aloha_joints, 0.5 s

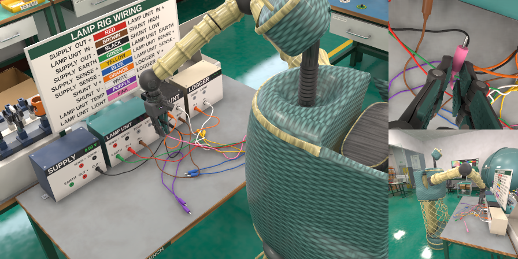R joints 110 35 48 101 -71 -61 64, 728 -171 894, -11 2 -99, -20 -98 1, 13. Torso joints 700. Base. Camera -321 911 2064, 50 -61 -62, -81 -58 -8
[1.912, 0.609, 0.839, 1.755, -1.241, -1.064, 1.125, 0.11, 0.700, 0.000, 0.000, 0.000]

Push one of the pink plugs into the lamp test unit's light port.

[1.900, 0.598, 0.846, 1.711, -1.233, -1.071, 1.088, 0.00, 0.700, 0.000, 0.000, 0.000]
